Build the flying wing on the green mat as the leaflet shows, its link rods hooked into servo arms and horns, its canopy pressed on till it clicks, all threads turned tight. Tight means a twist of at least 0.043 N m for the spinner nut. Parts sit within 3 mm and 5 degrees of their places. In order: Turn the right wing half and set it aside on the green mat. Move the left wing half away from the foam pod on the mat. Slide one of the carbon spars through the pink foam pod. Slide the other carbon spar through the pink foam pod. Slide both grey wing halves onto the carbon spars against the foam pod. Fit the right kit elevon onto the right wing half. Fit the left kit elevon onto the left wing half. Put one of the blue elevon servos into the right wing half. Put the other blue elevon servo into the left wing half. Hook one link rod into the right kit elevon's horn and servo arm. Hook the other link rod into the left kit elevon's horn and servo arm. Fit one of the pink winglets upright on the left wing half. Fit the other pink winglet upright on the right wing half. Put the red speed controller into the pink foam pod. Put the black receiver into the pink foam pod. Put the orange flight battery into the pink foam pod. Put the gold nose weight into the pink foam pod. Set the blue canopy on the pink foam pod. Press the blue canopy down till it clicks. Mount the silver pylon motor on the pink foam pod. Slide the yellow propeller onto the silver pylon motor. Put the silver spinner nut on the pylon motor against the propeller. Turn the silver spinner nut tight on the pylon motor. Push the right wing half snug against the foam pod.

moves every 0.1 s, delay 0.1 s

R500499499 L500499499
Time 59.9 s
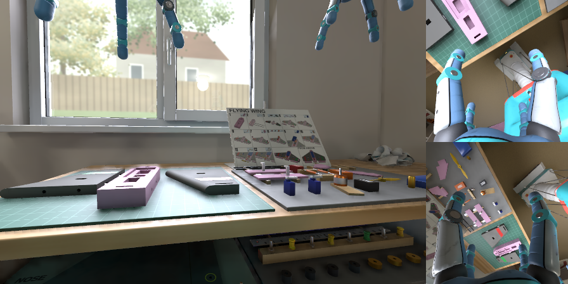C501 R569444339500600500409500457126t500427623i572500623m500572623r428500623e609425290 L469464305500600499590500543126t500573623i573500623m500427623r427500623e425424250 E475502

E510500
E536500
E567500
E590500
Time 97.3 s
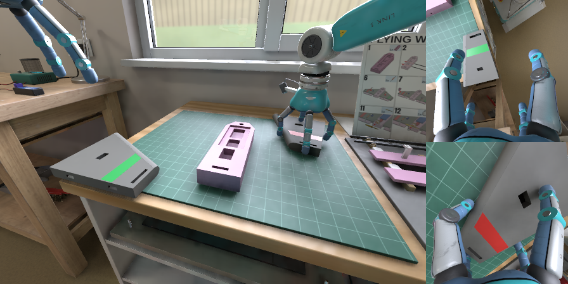C528 R558549360509599508594494468099t500443624i585500617m500555624r415500616e583471294 L439507309499600499520499402126t500573623i573500623m500427623r427500623e376451275 E503528

Rt500495500m500505500
Rt500490500i505500497m500512500r495500497
Ri507500495m500511500r493500495
Ri508500494r492500494
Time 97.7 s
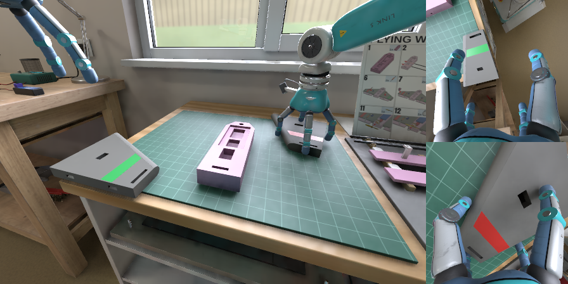C528 R558549360509599508594494468112t500436624i586500616m500562624r414500616e583471294 L439507309499600499520499402126t500573623i573500623m500427623r427500623e376451275 E503528

Ri507500495r494500495
Rr495500496
Rt500500499i503500498
hold
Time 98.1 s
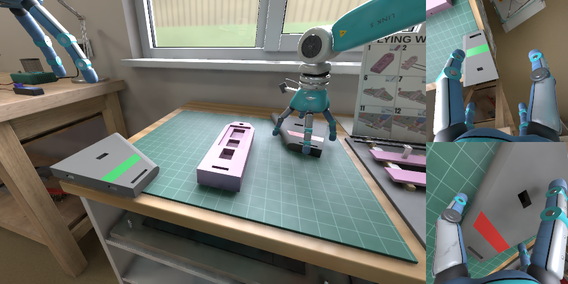C528 R558549360509599508595494468125t500431624i595500609m500569624r406500610e583471294 L439507309499600499520499402126t500573623i573500623m500427623r427500623e376451275 E503528

hold
R500488499
R502478499500502501500
R511478497501512502500
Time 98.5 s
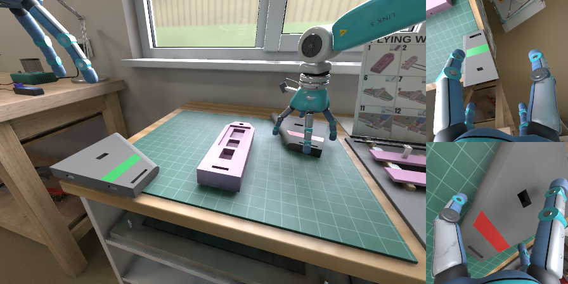C528 R558547360509599508594494468125t500431623i596500609m500569624r404500608e583470294 L439507309499600499520499402126t500573623i573500623m500427623r427500623e376451275 E503528

R521485493501523503500
R521491493501523503500
R516495495501518502500
R508498497500510501500
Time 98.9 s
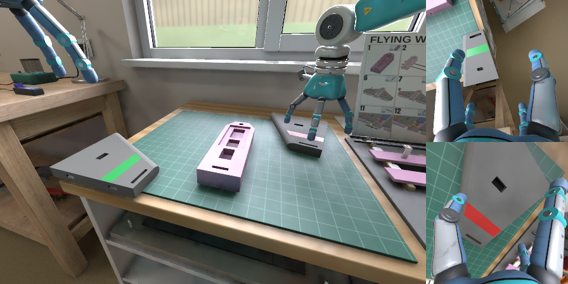C528 R565541358507599507583498445125t500431623i596500609m500569624r404500608e591464292 L439507309499600499520499402126t500573623i573500623m500427623r427500623e375451275 E503528

hold
hold
R500498499
hold
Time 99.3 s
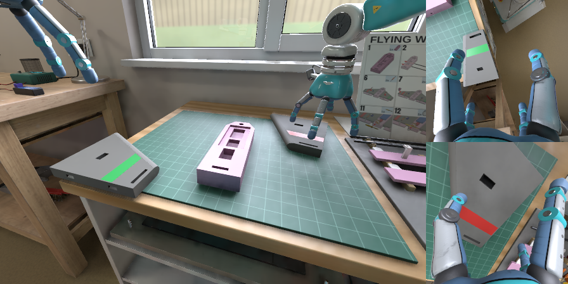C528 R567541358507600507578499438125t500431623i596500609m500569624r404500608e592464291 L439507309499600499520499402126t500573623i573500623m500427623r427500623e376451275 E503528

Rt500499501i498500502m500501500r503500503
Rt500498500i490500507m500502499r511500508
Rt500497500i482500511m500503499r519500512
Ri480500511r520500512
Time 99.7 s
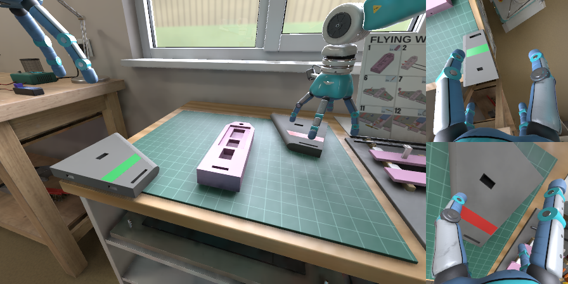C528 R567540358507600506578499438126t500430623i593500612m500570623r407500611e592464291 L439507309499600499520499402126t500573623i573500623m500427623r427500623e376451275 E503528

Ri486500507m500502500
Rr508500504
hold
hold
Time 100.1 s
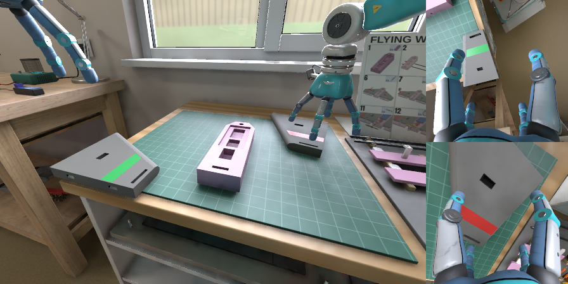C528 R567540358507600506578499438126t500427623i574500622m500573623r426500623e592464291 L439507309499600499520499402126t500573623i573500623m500427623r427500623e376451275 E503528

R501493499500501500500t500504500i494500500m500495500r505500500
R502488498500503500500t500512500i487500500m500488500r512500500
R507484497500508500500t500512500i488500500m500488500r512500500e504487497 Le500500500
R512485496500514501500t500510500i488500500m500489500r511500500
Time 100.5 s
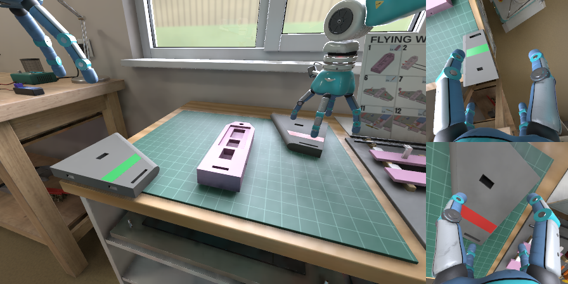C528 R568538358507600506577499436121t500432623i567500623m500567624r433500624e593463291 L439507309499600499520499402126t500573623i573500623m500427623r427500623e376451275 E503528

R517488495501520502500t500506500i488500500m500489500r511500500
R522494493501524502500t500505500i488500500m500489500r511500500
R524497493501525502500t500505500i488500500m500489500r511500500
R523498493500525502500t500506500i488500500m500489500r511500500
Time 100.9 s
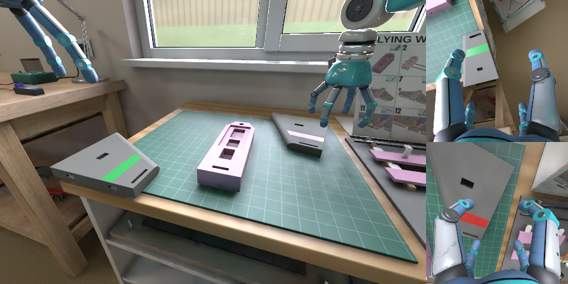C528 R575534356506600505556501417096t500444623i552500623m500553623r447500623e598458289 L439507309499600499520499402126t500573623i573500623m500427623r427500623e376451275 E503528

R523499493500526502500t500507500i488500500m500488500r511500500
R523499493501526502500t500509500i488500500m500488500r512500500
R523499492501525502500t500509500i488500500m500488500r512500500
R523498492500525502500t500509500i488500500m500488500r512500500
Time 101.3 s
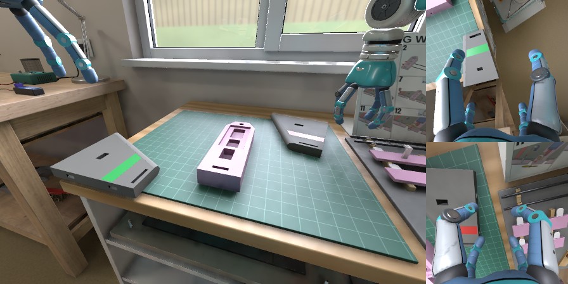C528 R585534353505600504521503402075t500452623i538500623m500540623r460500624e604457286 L439507309499600499520499402126t500573623i573500623m500427623r427500623e376451275 E503528

R523498493500526502500t500511500i488500500m500487500r513500500
R523498493500526501500t500512500i488500500m500487500r513500500
R523499493500526501500t500513500i495500500m500492500r508500500
R523499493500526502500t500513500i494500500m500494500r507500500
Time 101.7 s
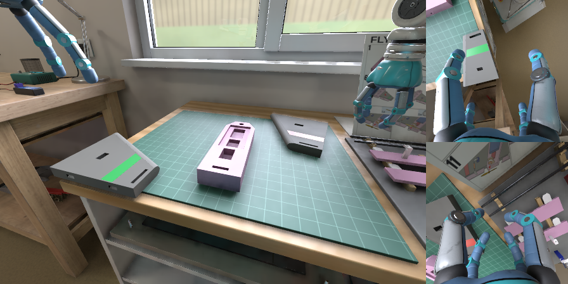C528 R595534350504600503482503402047t500465624i524500623m500526624r474500624e610456282 L439507309499600499520499402126t500573623i573500623m500427623r427500623e376451275 E503528

R523499493500525502500t500512500m500496500
R523498493500525501500t500503499i492500498m500492498r508500498
R523498493500526501500t500503499i499500499m500498499r502500499e507496494
R523499493500526501500t500503500
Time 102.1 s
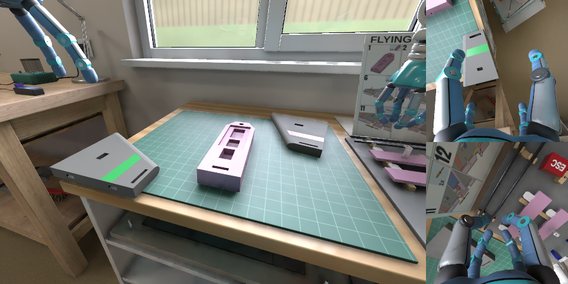C528 R605534348502600501446502416027t500478623i518500623m500519623r481500624e614456279 L439507309499600499520499402126t500573623i573500623m500427623r427500623e376451275 E503528

R522500493500524501500
R521503493499523501500
R518506494500519501500i500500501
R513510495500514501500
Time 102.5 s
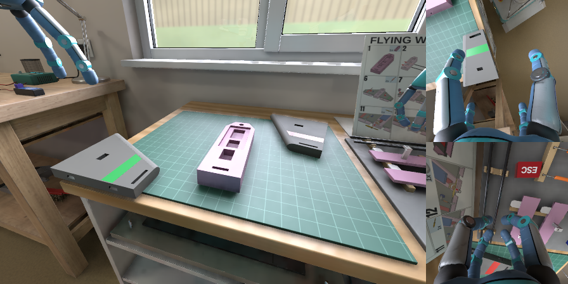C528 R615535345501600500419501441024t500481623i519500622m500518623r482500623e617456277 L439507309499600499520499402126t500573623i573500623m500427623r427500623e376451275 E503528

R507514497500508501500
R502515499500503500500
R500512499
R500508499
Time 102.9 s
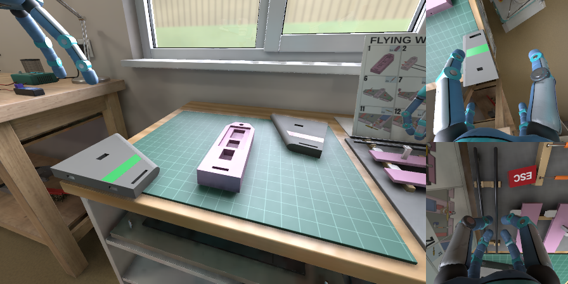C528 R618541344500600500411500453024t500481623i519500623m500518623r482500623e618460277 L439507309499600499520499402126t500573623i573500623m500427623r427500623e376451275 E503528

R500504499
hold
hold
hold
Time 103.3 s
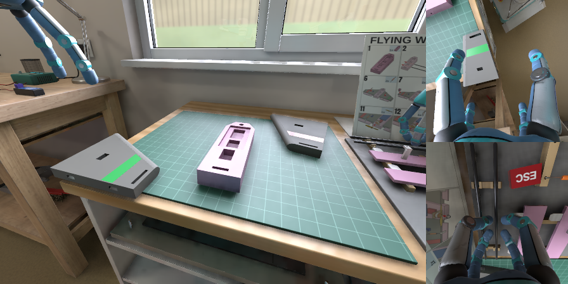C528 R618544344500600500412500453024t500481623i519500623m500518623r482500623e618461277 L439507309499600499520499402126t500573623i573500623m500427623r427500623e376451275 E503528

R503503499
R506509499
R505511499
R502509499
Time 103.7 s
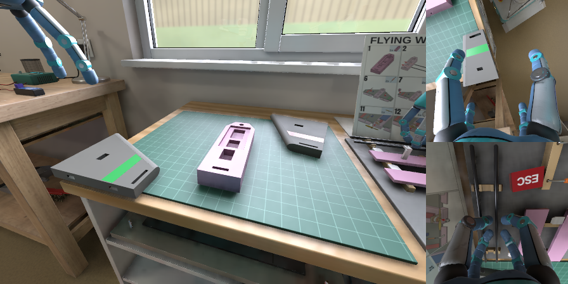C528 R620546344500600500412500453024t500481623i519500623m500518623r482500623e618463278 L439507309499600499520499402126t500573623i573500623m500427623r427500623e376451275 E503528

R500504499
R500500499501500500500
hold
Rt500505500i495500500m500497501r504500501
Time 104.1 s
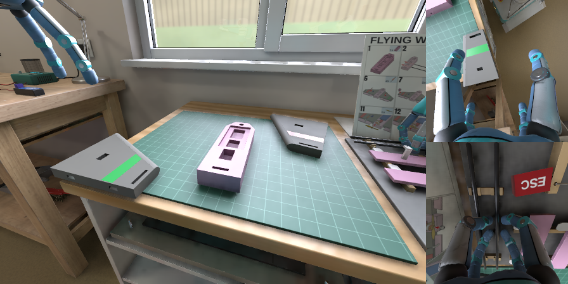C528 R620549344500600501412500453024t500481623i519500623m500518623r482500623e618465278 L439507309499600499520499402126t500573623i573500623m500427623r427500623e376451275 E503528

Ri494500500m500496501
Rt500506500i494500500m500495500r505500500
Rt500506499i494500499m500494499r507500499
Rt500506500i494500500m500494500r506500500
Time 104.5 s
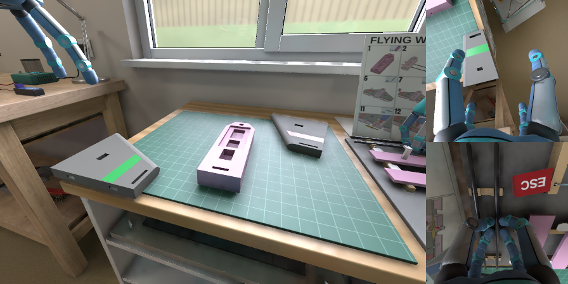C528 R620549344500600501412500453016t500486623i514500624m500515624r485500624e618465278 L439507309499600499520499402126t500573623i573500623m500427623r427500623e376451275 E503528

Rt500501500i499500500m500495500r506500500
Rt500502499i496500498m500497498r503500498
Rt500505496i491500494m500493495r507500495
Rm500494496
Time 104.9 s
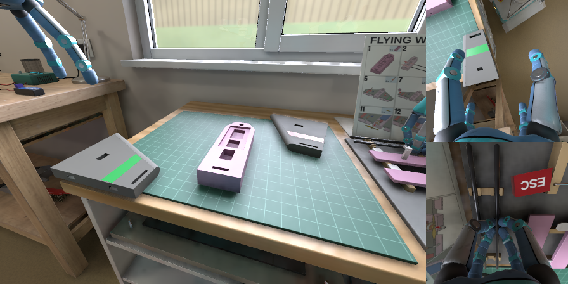C528 R620549344500600501412500453010t500488624i512500624m500512624r489500624e618465278 L439507309499600499520499402126t500573623i573500623m500427623r427500623e376451275 E503528

Ri493500497
Rt500504498
Rr505500497
hold
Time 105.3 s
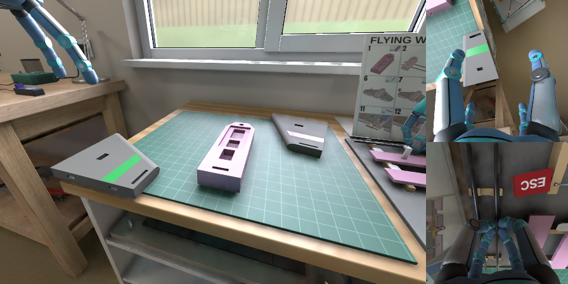C528 R620549344500600501412500453008t500489623i511500623m500511623r490500623e618465278 L439507309499600499520499402126t500573623i573500623m500427623r427500623e376451275 E503528

R500497499
R499488499
R498476499 L500497499
R490465495 L504490500500497500500
